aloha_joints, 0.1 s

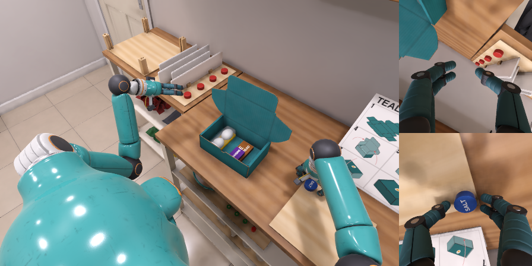R joints 68 54 -53 84 65 -85 -29, 575 -274 885, 21 -7 -97, 35 94 1, 56, tips 0 -37 145, 12 36 146, -12 36 147. L joints 38 5 37 127 27 -105 -82, 517 315 1030, 82 -24 -52, -5 88 -48, 36, tips 0 27 145, 12 -25 147, -12 -26 147. Torso joints 478. Base. Camera 35 -267 1646, 47 45 -76, 66 -75 -4
[0.672, 0.079, 0.646, 2.220, 0.474, -1.828, -1.433, 0.28, 0.000, 0.027, 0.145, 0.012, -0.025, 0.147, -0.012, -0.026, 0.147, 1.183, 0.941, -0.926, 1.470, 1.138, -1.489, -0.501, 0.44, 0.000, -0.037, 0.145, 0.012, 0.036, 0.146, -0.012, 0.036, 0.147, 0.478, 0.000, 0.000, 0.000]

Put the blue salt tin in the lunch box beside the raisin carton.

[0.672, 0.079, 0.646, 2.220, 0.474, -1.828, -1.433, 0.28, 0.000, 0.028, 0.145, 0.012, -0.025, 0.146, -0.012, -0.026, 0.147, 1.181, 0.942, -0.925, 1.479, 1.137, -1.491, -0.494, 0.37, 0.000, -0.032, 0.145, 0.012, 0.031, 0.146, -0.012, 0.031, 0.147, 0.478, 0.000, 0.000, 0.000]
